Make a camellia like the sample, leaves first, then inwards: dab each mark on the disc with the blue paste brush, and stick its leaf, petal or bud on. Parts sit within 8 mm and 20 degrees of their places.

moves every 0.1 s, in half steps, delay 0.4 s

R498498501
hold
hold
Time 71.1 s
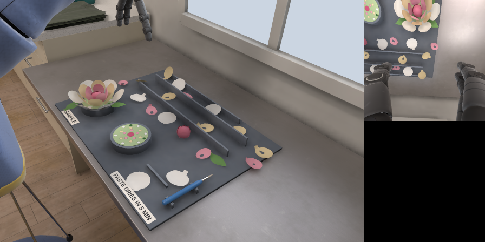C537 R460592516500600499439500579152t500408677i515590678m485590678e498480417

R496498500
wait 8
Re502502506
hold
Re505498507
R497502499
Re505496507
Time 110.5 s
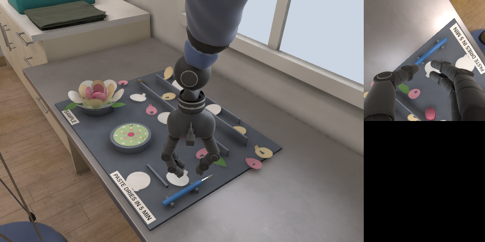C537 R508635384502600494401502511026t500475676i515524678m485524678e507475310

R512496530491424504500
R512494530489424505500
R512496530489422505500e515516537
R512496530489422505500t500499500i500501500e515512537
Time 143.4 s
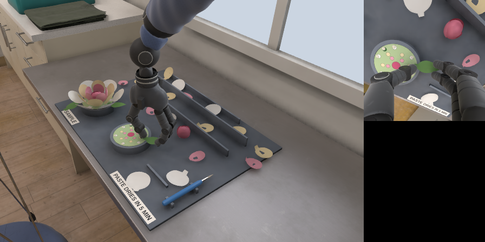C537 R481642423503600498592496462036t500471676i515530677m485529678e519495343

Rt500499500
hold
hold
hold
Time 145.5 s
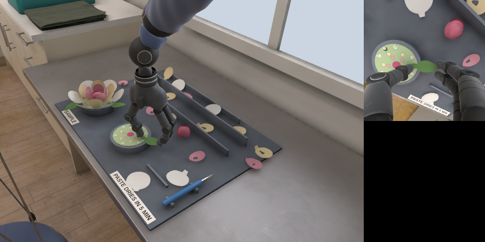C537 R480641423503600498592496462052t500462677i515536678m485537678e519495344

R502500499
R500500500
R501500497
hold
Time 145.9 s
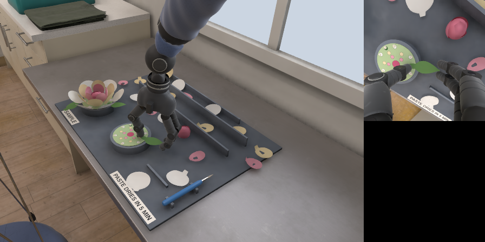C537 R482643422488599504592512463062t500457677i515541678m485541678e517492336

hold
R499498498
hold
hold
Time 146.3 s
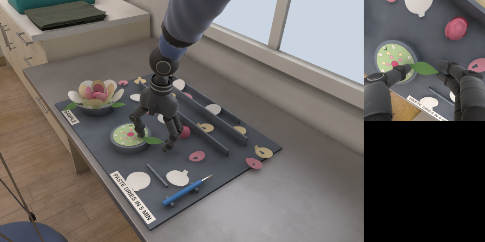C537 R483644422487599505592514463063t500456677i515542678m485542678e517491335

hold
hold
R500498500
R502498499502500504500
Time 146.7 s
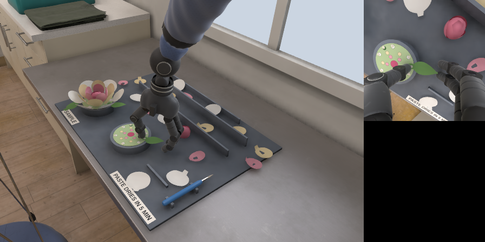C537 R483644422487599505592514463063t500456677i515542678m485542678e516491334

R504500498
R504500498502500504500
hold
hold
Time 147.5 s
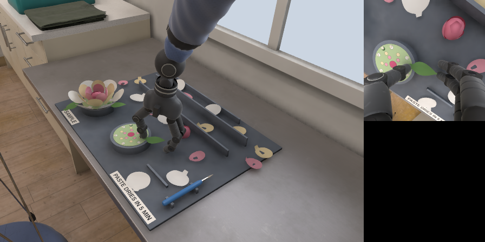C537 R484644422484599506592517464063t500456676i515542678m485542678e516491334

hold
hold
hold
R497496499
hold
R497494499
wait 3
R497490499
R497482499
R497474499
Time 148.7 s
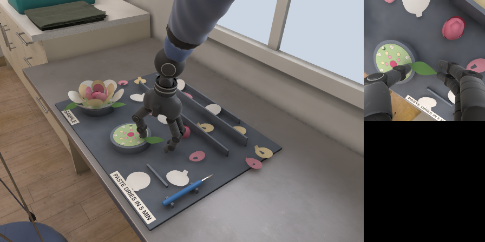C537 R484644422484599506592517464063t500456676i515542678m485542678e516491333

R498468501
R498460501
R494454502500502500500t500504500i500495500m500496500
R479454506502520499500t500502500i500498500m500498500
R461456516504540498500t500504499i500497499m500496499
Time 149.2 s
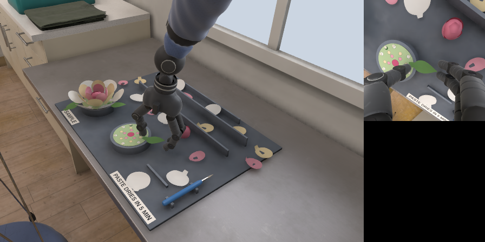C537 R484641421484599506592517464063t500456676i515542678m485542678e516489332

R444462523504556500500t500505500i500494500m500494500
R434468529507568501500i500495500
R428476529510574504500t500504500i500495500m500495500
R426478530511578506500t500501500i500499500m500499500
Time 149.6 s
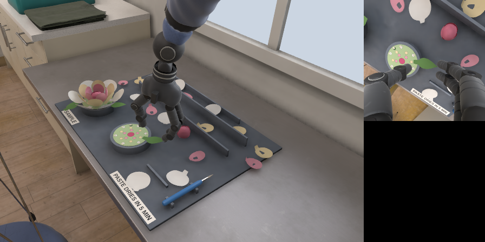C537 R484633422485599507591517462060t500458677i515540678m485540678e515486328

R426480530513580510500t500504499i500497499m500497499
R425482533515580511500t500502500i500498500m500499500e500510506
R423484534517580515500m500498500
R423484534519578516500m500500501
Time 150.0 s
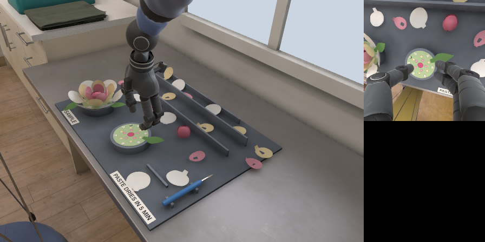C537 R470626428491598518561520423049t500463676i515535678m485534678e514486326

R422488532521578520500t500502500i500498500m500498500
R424490531522576521500t500501500i500501500m500501500
R427492532522572523500i500501500m500500499
R432494530522566523500i500501500m500501500e494552517
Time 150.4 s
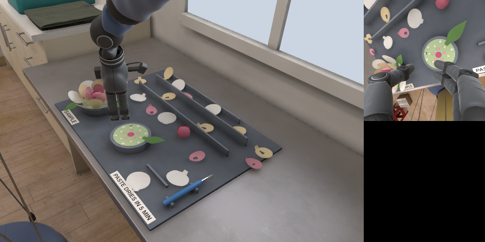C537 R455622435498595531507531405044t500465676i515532678m485533678e515489329

R442496526520556522500e489556515
R449496523518548518500e486562508
R454498521518542517500
R460500518518538517500
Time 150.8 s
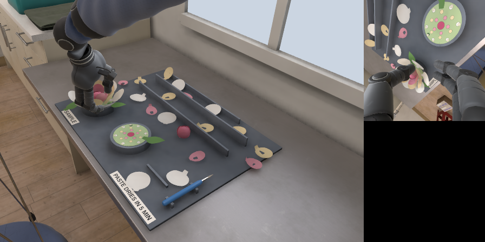C537 R441621442504591542457540419043t500466676i515532678m485532678e514499333

R462500518518536517500
R460500518518536517500
R458502519518536518500
R456502520519538520500
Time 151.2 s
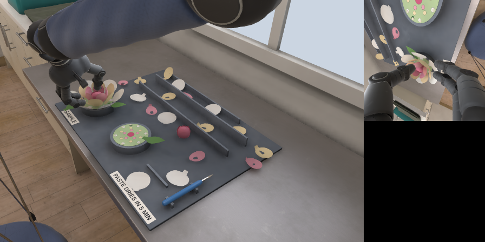C537 R429620448510585552421538452044t500466676i515533678m485533678e512513337

R450504525522544523500e430624514
R443508530527552528500e412636517
R436514533531558535500e398636514
R430518535535560538500e391628512
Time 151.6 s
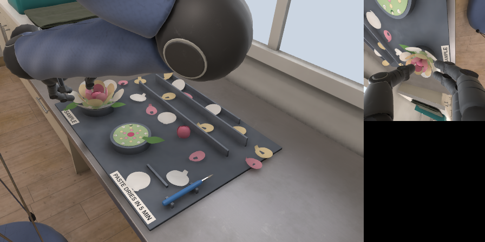C537 R421620452512581558407529479044t500466676i515533678m485533678e504532340

R429524538536560541500
R432530539537556543500
R443540536533548538500e416566489
R458546530528536532500e421546465
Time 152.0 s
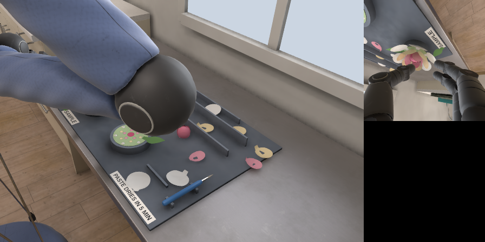C537 R410621458517573566402507517044t500466676i515533678m485533678e488558343

R476544521519522520500e442524454
R489538511510510509500e466508458
R498524505503502503500e485498467
R499510503e494494474
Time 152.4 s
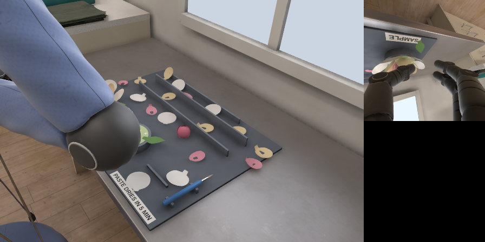C537 R396628466523563574420469551044t500466676i515533678m485533678e466579345

hold
hold
hold
R513510512
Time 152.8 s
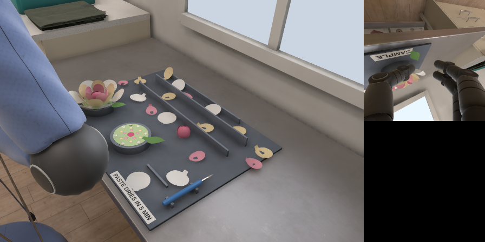C537 R393636469526559577430456557044t500466676i515533678m485533678e456583337

R526522522
R526528522
R517526515500500500500
R514526514
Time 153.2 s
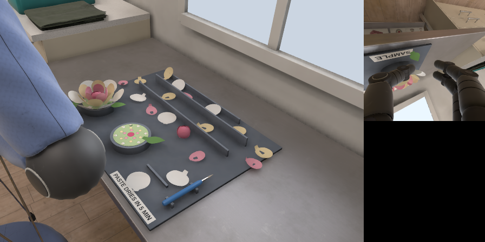C537 R393636469525559577430456556044t500466676i515533678m485533678e455583335

R516524513
R512518508
R505510507
R495504509
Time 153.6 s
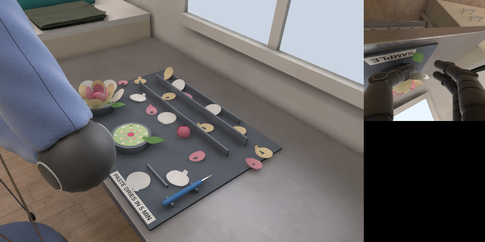C537 R399642473526559577430457556044t500466676i515533678m485533678e459581338

R488500513
R484500519t500498501
R484500519e497510519
R483500518e496508517
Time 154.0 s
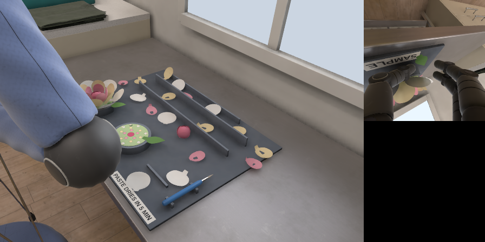C537 R401646475526558577430457556043t500467676i515533678m485533678e461581339

R483502518e495506513
R487502512t500499501e499502507
hold
Rt500499501
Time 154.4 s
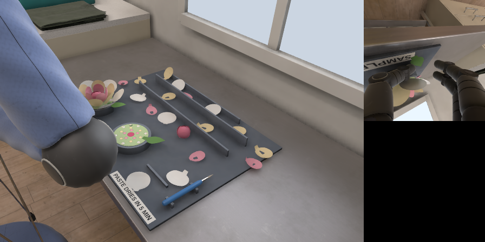C537 R399646478526559577430457557044t500466676i515533678m485533678e459583342

Rt500499501
hold
hold
R496500506
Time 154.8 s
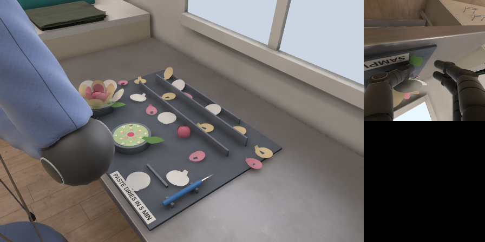C537 R398646480526559577430457557044t500466676i515533678m485533678e457585344

R497500508
R494500511
R492500512
R486500514
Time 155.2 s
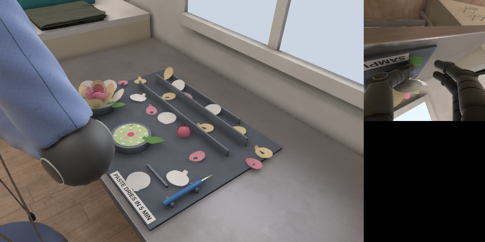C537 R398646480526559577430457557044t500466677i515533678m485533678e457585344

R485500515
R482500514
R483500511
R488500507
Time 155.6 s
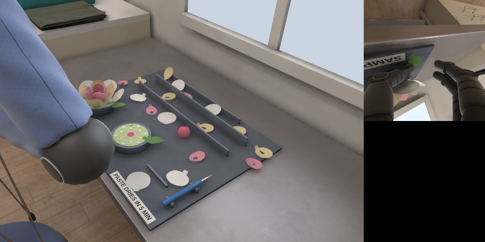C537 R397646482526559577430457557044t500466677i515533678m485533678e457586345

hold
hold
Rt500501499
hold
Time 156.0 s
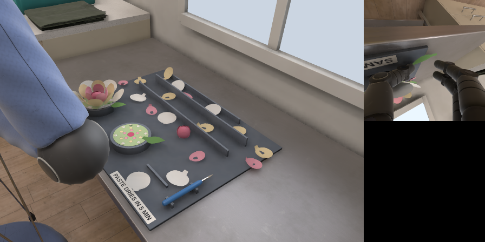C537 R394646485526559577430457557045t500465677i515533678m485533678e454588347

R495498498
R496496495
R496492491
R494490490
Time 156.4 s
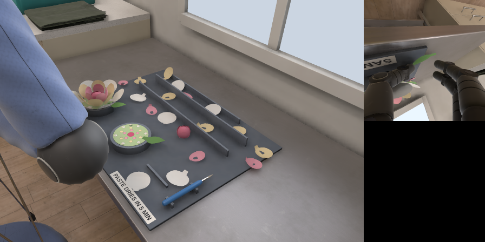C537 R394646485526559577430457556045t500466677i515533678m485533678e454588348

R487480488
R479468487e491502493
R471456482e481508490
R467452477500500500500e465508467
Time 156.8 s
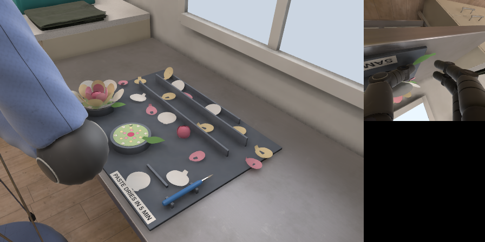C537 R394645484525559577430457556044t500466676i515533678m485533678e454588347

R476452467502498510500e487488441
R493458462502496521500t500499500e540456440
R502470473502492527500e592432467
R504480490502490532500i500501500m500501500
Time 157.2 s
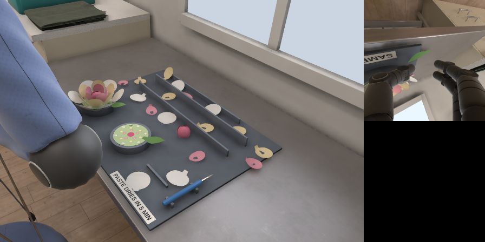C537 R390639481525559577430456556044t500466676i515533678m485533678e451589345

R503486503501490534500
R501490508499492535500
R498492512498492533500
R499494513498492531500t500499500i500501500m500501500
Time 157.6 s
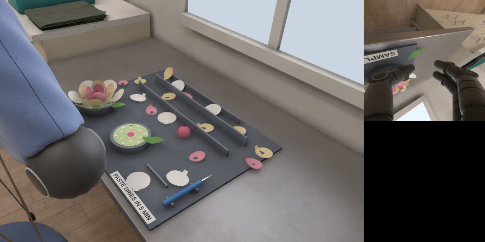C537 R387631474513561578435446553045t500465676i515533678m485533678e456583335

R500494515496492532500
R501496519492492533500t500498500i500502500m500501500
R500498526490492534500m500501500
R500500532486494534500t500498500i500502500m500502500
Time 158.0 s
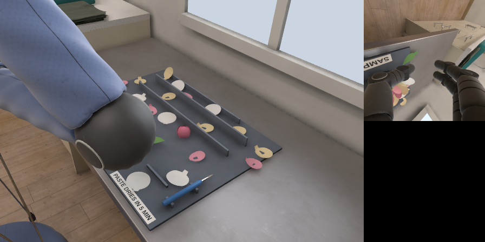C537 R387629476495562578447432551046t500465676i515534678m485534678e476568338

R500500537482496531500e557452561
R501502539477496529500t500498500i500502500m500502500
R500504543473498524500
R499504546468502517500t500498500m500502500
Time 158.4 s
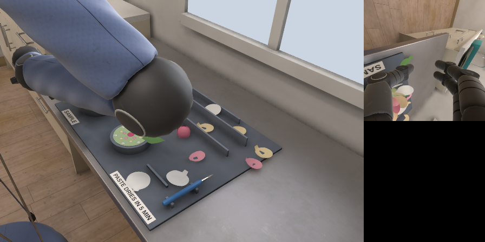C537 R387628481477563574462424553049t500463676i515535678m485535678e489557344

R497506546465504510500i500501500
R497506545463504504500i500501500
R497508545462506498500m500501500
R498510542462508492500t500499500i500502500m500501500
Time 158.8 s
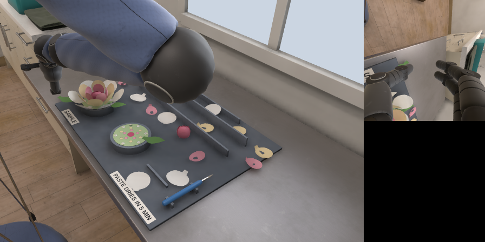C537 R387629489464569563476428565053t500462676i515537678m485537678e498551358

R498510538461508488500
R498510538461508484500t500498500m500502500e481486676
R495514536461510479500i500501500e465482689
R495518535460510475500i500501500
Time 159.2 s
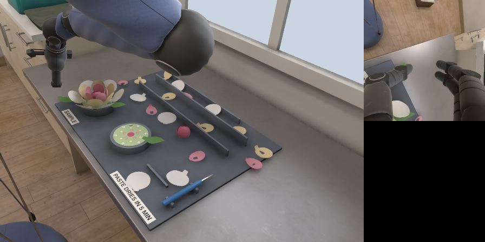C537 R386632497465582546481446582055t500461676i515538678m485538678e500551382

R497522529460510471500e438470692
R499524524464510469500i500501500e437446690
R501526513472508473500e451438654
R503524501479506480500e464446608
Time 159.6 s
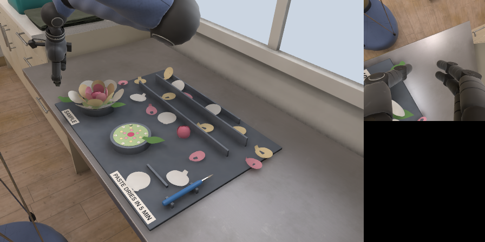C537 R386635504478594525482471594058t500459676i515539678m485540678e495550416

R502516495489504489500e482460561
R503508497e495472530
hold
hold
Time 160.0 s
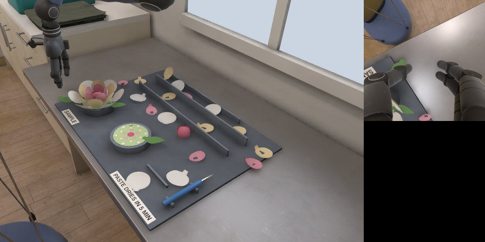C537 R386641507496600504485496599059t500459676i515540678m485540678e483541450

hold
R502510499497500499500e502484510
R507524497497500497500e502472521
R506526498e503474518
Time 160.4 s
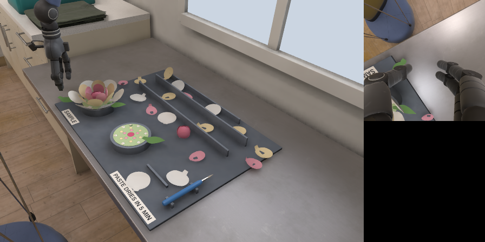C537 R387643506499600501486499599059t500459676i515540678m485540678e481535459

R501520497e502482510
R499514498e503484507
R497508499e502484510
R492504490e502492506
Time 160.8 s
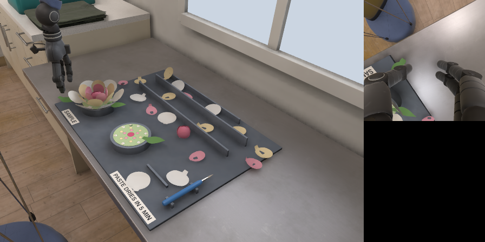C537 R388647506500600499486501599059t500459676i515540678m485540678e481532462

R487498484
R485498480
R488498477
R490498476
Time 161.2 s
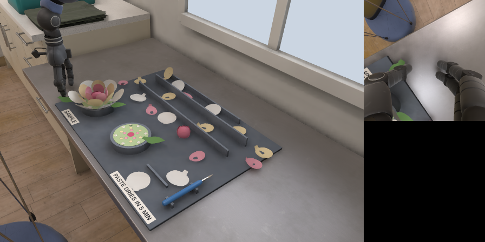C537 R388650506500600499486501599059t500459676i515540678m485540678e480529465

R492498475
R494498474
R497498477
R498496486
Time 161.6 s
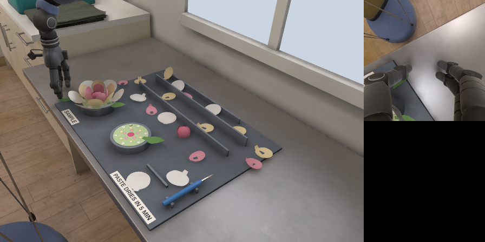C537 R386650502500600499486501599059t500459676i515540678m485540678e480530464

hold
hold
hold
hold
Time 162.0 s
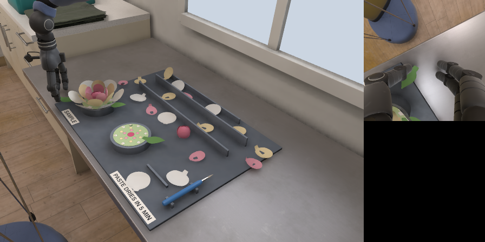C537 R386650497500600499486501599059t500459676i515540678m485540678e481531463

hold
hold
R497492499e505484507
R497486499e506470515
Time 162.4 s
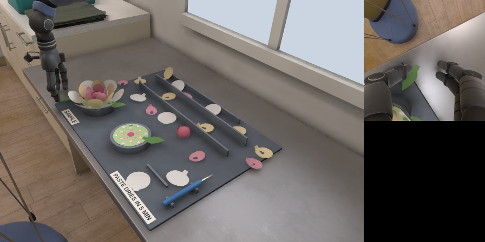C537 R386650497500600499486501599059t500459676i515540678m485540678e481531462

R498478501e506462519
R497474499500496500500e506460519
R495478493501474497500e499468520
R491486489504450494500t500499500i500501500m500501500e492476523
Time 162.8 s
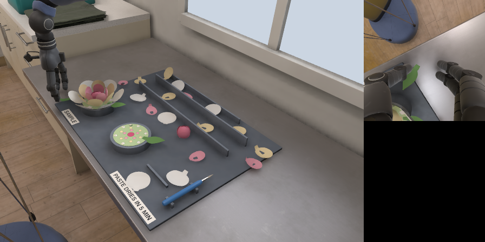C537 R386649496500600499486501599059t500459676i515540678m485540678e481530463

R487494484504432490500
R486498482504422488500
R486500482501418487500
R486502482501418487500t500499500i500501500m500501500e470480538
